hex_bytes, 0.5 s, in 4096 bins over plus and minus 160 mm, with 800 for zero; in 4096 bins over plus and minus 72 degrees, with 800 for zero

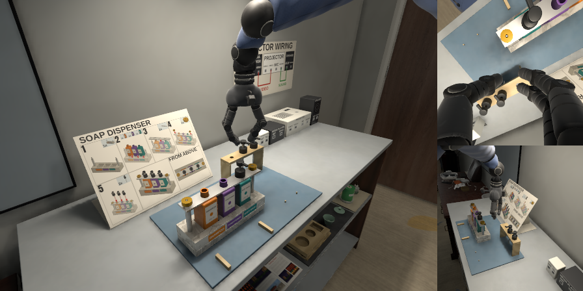R 75 298 704, 0 100 -1, -99 0 -11, 27, tips 0 -25 176, 15 24 178, -15 24 178. Base. Camera 1341, -1 42 91, 100 3 0

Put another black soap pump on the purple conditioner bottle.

3C26D7906800803716D26800800800800800800800800800800800800
